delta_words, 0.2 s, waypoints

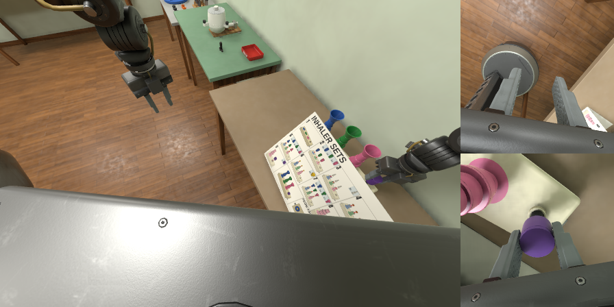R 561 570 195, 0 100 0, 94 0 -35, 37. L -222 367 378, 0 100 0, 77 0 64, 40. Camera 1538, 0 88 47, 100 0 0

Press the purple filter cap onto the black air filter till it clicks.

R up 1 away 1 tipaway 0 close 11 L right 0 tipaway 0
